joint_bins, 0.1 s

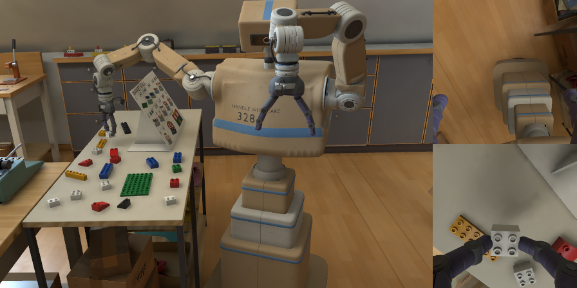R joints 47 127 -77 84 -65 29 -5, 32 -716 65, 1 -1 -100, 48 88 0, 25, tips 0 -21 145, 0 21 146. L joints 155 -1 -129 77 -73 68 -114, 388 129 292, 0 0 -100, 0 -100 0, 126, tips 0 75 146, 0 -74 147. Torso joints 373. Base. Camera 1410 325 666, -86 -34 -38, -35 94 -3

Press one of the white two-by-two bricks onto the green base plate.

121 130 145 146 126 125 120 20 128 128 128 128 128 128 128 128 128 128 128 128 128 255 128 128 128 128 128 128 128 128 128 128
